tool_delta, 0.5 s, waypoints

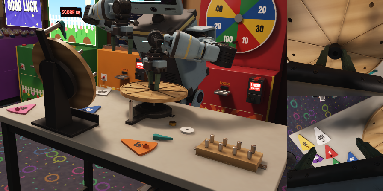R -105 220 1537, 0 100 0, 74 0 -67, 110. L 55 342 1297, 0 100 0, 59 0 -81, 33. Base. Camera 1304, 1 29 96, 100 -3 0

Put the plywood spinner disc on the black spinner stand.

R500500500 L501499511500500500467
